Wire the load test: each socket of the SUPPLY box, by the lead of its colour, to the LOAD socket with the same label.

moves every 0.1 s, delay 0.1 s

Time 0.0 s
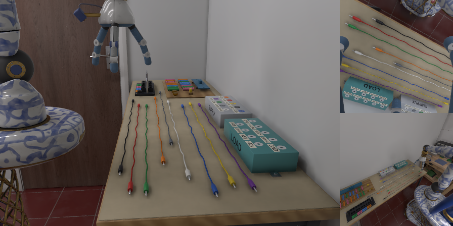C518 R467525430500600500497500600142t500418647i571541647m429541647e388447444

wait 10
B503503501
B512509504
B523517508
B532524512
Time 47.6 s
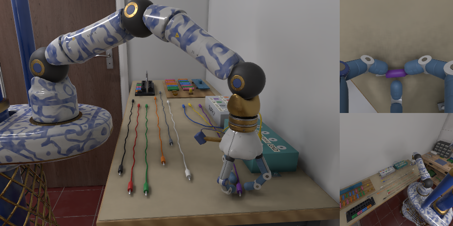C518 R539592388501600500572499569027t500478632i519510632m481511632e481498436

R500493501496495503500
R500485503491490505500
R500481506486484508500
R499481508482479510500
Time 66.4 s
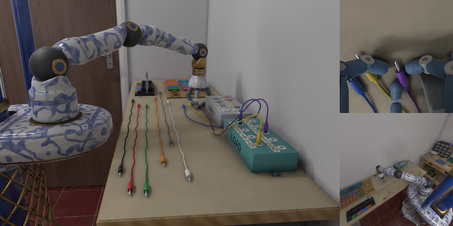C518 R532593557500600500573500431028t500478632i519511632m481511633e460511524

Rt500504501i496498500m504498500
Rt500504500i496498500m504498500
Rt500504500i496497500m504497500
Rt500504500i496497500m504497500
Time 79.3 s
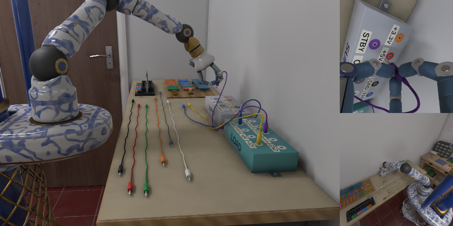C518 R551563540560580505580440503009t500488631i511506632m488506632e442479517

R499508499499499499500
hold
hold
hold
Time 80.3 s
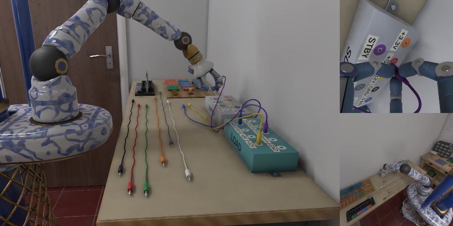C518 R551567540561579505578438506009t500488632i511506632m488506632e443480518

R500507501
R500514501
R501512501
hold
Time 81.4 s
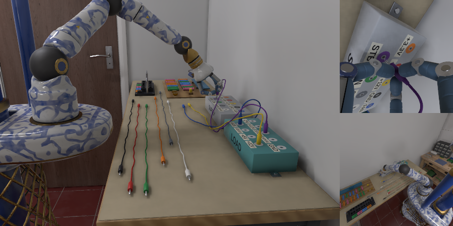C518 R551571540561579505578438506009t500488632i511506632m488506632e444482519

R500504500
R500503500500500501500
R499501500500500506500
R498500500499500511500e509503496
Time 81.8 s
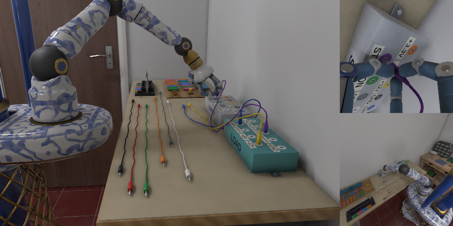C518 R551573540560580505580440506009t500488632i511506632m488507632e445483519

R497499499499500513500m509497494
R497498500499500514500t500503497i493496495m507497496
R497498500499500515500
R497499500500500513500m507497496
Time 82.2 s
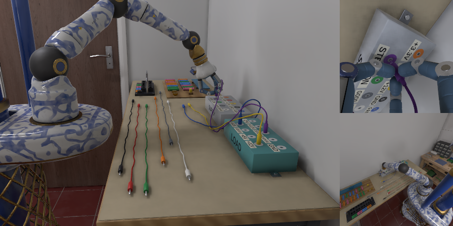C518 R549573540544590503590456508008t500490631i512505632m488505631e450484517

R498499500500500508500t500502499i491497495m508497496
hold
R500500500
R500500500
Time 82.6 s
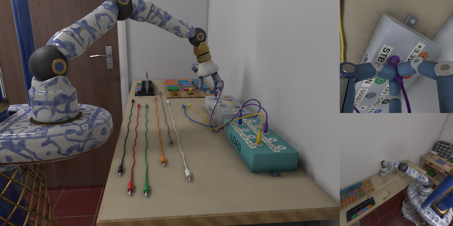C518 R549573540534594503594465508007t500491630i512504632m488505632e454486515

Rt500503499i489496494m510496494
R502499500t500507496i484494489m515493490
R503500499t500509494i482492486m518492487
R502502499i481492485m518492486
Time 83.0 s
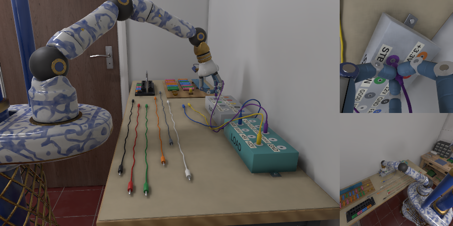C518 R549572540534594503594465508006t500491630i511504633m488505633e455487515

R501503500m519492485
R500504500
R500505499
R500506499
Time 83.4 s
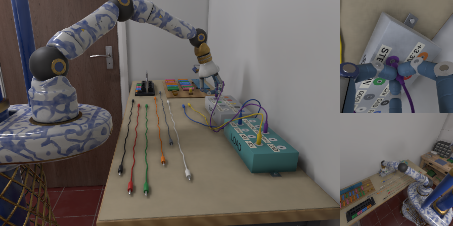C518 R549574540535594503593465508006t500492629i511505633m488505633e455487515

R500506500
hold
hold
hold
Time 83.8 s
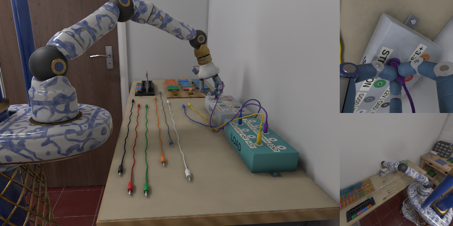C518 R549575540535594503593465508006t500492629i511505633m488506633e455488515

hold
R500501499t500506497i483492487m516492488
R501500499t500499500i491497493m509496493
R501497500t500493503i500502498m500501498
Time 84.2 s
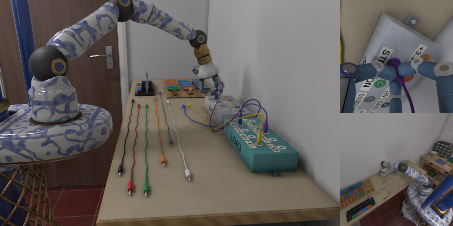C518 R549575540535594503593465508006t500492629i511505633m488505633e455488515

R501493500t500492503i503504499m497503499
R501488500t500493503i504505500m497505500
R501487499t500502501i500502500m500502500
R501491500t500505500i500500501m500501500
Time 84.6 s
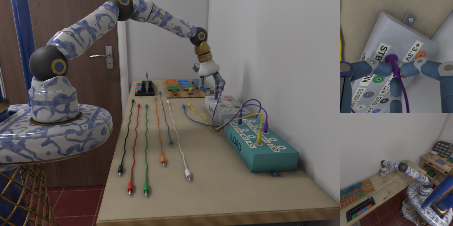C518 R550571540534594503593465508016t500484632i514508632m486508632e455487515

R500495500t500505500
Rt500505500i501500500
R500499500t500504500
R500499500t500504500
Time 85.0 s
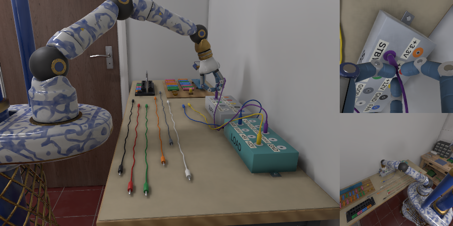C518 R550570540535594503593465508011t500491632i514508633m486508632e455486514

Rt500504500
Rt500505500
Rt500505500
R500503500t500501499i499500499
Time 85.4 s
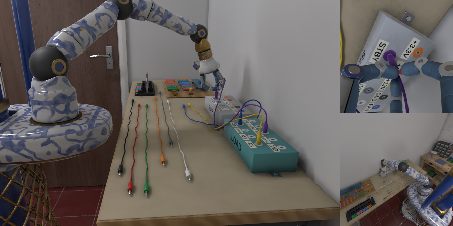C518 R550570540534594503594465508008t500495633i514508633m486508632e455486514

R501506499t500504497i494497497m505497498
R501508499t500506495i490494494m509494494
R501509500t500507495i489493492m511493492
R502510500i491495494m509495494
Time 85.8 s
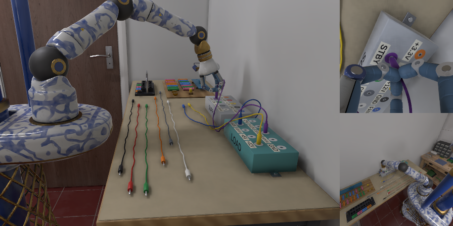C518 R549571540535594503593465508000t500499629i510506630m491505630e455486514

R502511500
R501513499t500505498
R502515499
R502513499
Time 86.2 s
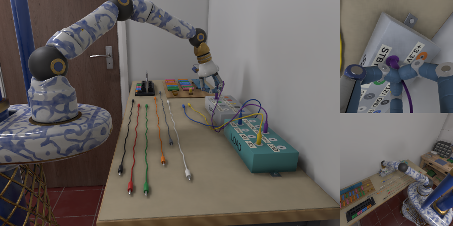C518 R549573540535594503593465508000t500500628i509506629m491506629e455487515

R503511500i492495496
R503508500t500499501i495496498m505497498
R503503500t500491503i500499501m500500501
R503499499t500485504i503501503m496502503
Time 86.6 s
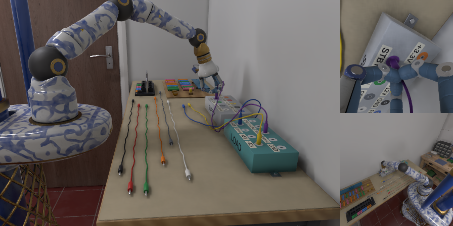C518 R549573540535594503593465508000t500499628i510506629m490505629e455487515

R502496499t500485504i503502503m497503503
R501494499t500487504i503502502
R500494500t500494502
Rt500500501m498501501
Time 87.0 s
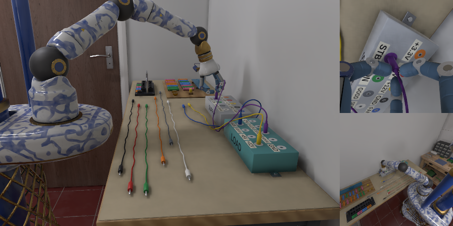C518 R550571540534594503594465508015t500483632i513507632m488507632e455487514

Rt500502500
hold
hold
R492490499500502501500t500495500i505503501m494504501
R482480499501506502500t500494500i506504501m492504501
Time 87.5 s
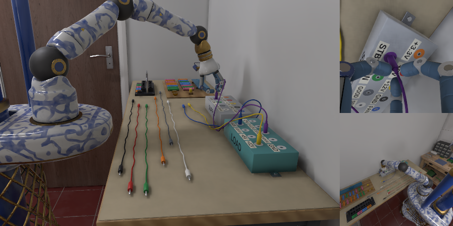C518 R550571540534594503593465508015t500484633i513508632m486508633e455486514

R469475502502514505500i505503500m492504500
R460477505503522507500
R459489509504527508500m500500499
R462502511504529510500m503499500e483502513
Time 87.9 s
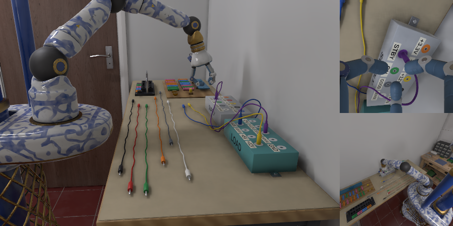C518 R538562541529596500595471488029t500478633i519511633m478512633e446479515

R467513513504530510500m503499500
R469519514504530510500
R470524512505530510500
R472527512505529509500
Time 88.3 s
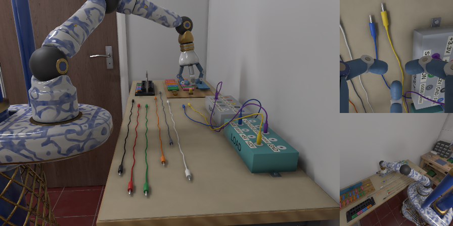C518 R522566546514599496584486447028t500478633i519511633m481511633e440481520

R478531510504524508500
R485532507503518506500
R493529502502511504500
R498521500501505502500
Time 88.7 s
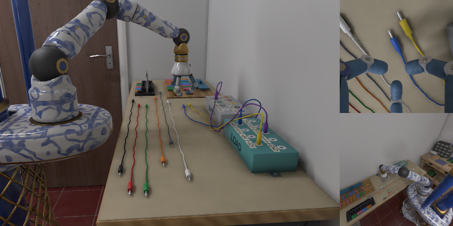C518 R512579550502600499560498420028t500478633i519511633m481511633e440486524

R499511500
hold
R500500500
hold
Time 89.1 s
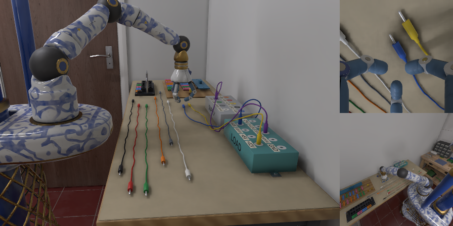C518 R511585550500600500556500417028t500478633i519511633m481511633e442488525

hold
R501501501
R502503502
R503504503
R502503503
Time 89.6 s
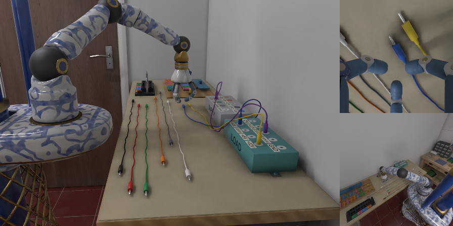C518 R512585550500600500556500417028t500478633i519511633m481511633e442489525

R502503503
R502503503
R502504503501499500500
R502504502
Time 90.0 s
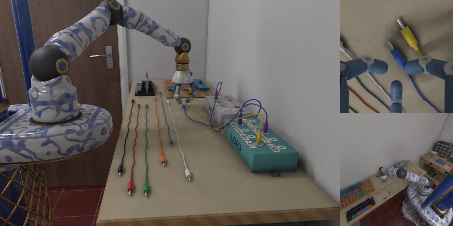C518 R513587552500600500556500417028t500478633i519511633m481511633e444491526

R502504502
R502504503
R502504502
R502504502
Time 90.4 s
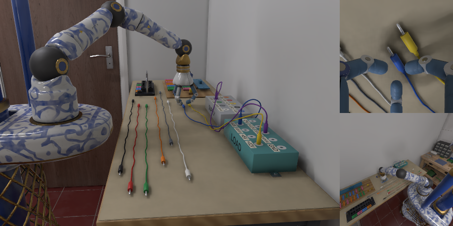C518 R514589553500600500557500418028t500478633i519511633m481511633e445493526

R501505501
R501505501e500506504
R501505501
R500505501500499500500
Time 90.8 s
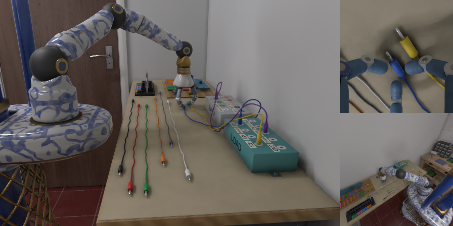C518 R514591554500600501557500418028t500478633i519511633m481511633e445495527

R500505500
R500505500
R500505500
R500505500
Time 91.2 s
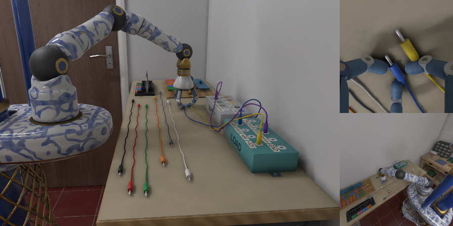C518 R515593554500600500558500418028t500478633i519511632m481511633e446496528

R500500500
hold
hold
hold
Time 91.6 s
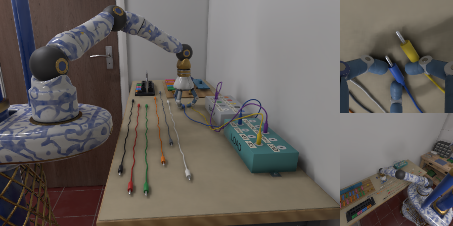C518 R515593554500600501558500418028t500478633i519511632m481511633e446496528

R500500500i501499501
hold
hold
hold
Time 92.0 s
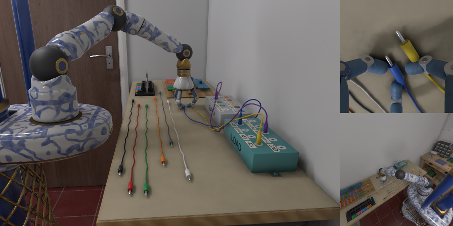C518 R515593554500600501558500418028t500478633i519511633m481511633e446496528

R500501500t500502500i498499501m502499500
Rt500505500i496497500m504497500
Ri496497500m504497500
Rt500504500i495497500m505497500
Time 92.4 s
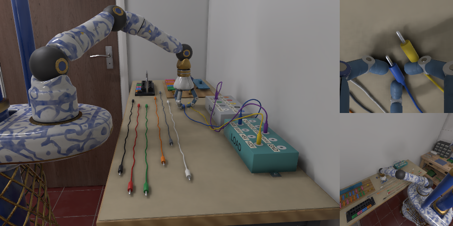C518 R515593554500600501558500418024t500480633i518510633m482510633e446496528

Rt500504500i496497500m505498500
Rt500504500i495497500m505498500
Rt500504500i500499500m500500499
Rt500501499i497498498m503498498
